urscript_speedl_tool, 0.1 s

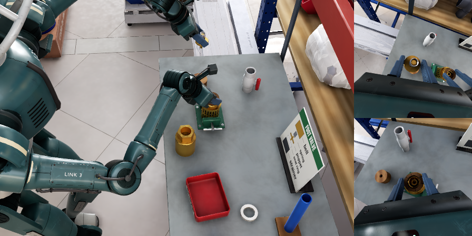R 118 963 829, 54 75 39, 59 -1 -81, 48. L 89 874 1005, 60 79 12, 18 1 -98, 43. Camera 1071, 1 79 61, 100 -1 0

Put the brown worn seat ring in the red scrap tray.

speedl(in_tool([0.054, 0.036, -0.104, -0.09, 0.00, 0.10]), a=5) # right
rq_move(157) # right
speedl(in_tool([0.000, 0.000, 0.000, 0.00, 0.00, 0.00]), a=5) # left
rq_move(170) # left
